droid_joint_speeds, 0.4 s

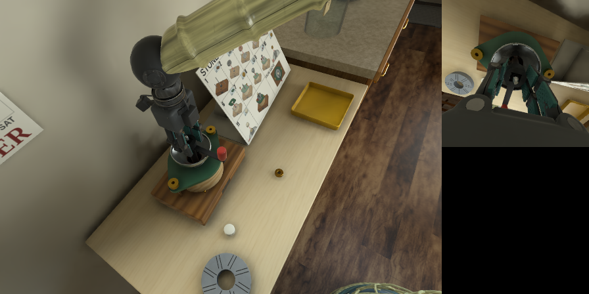R joints 132 10 38 79 -37 -68 32, 847 -25 200, 0 -1 -100, 11 -99 1, 38. Torso joints 576. Camera 526 183 675, 41 -41 -82, -80 -58 -12

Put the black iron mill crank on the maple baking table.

[0.05, 0.01, 0.05, -0.06, 0.02, -0.12, -0.02, 0.74, -0.004]
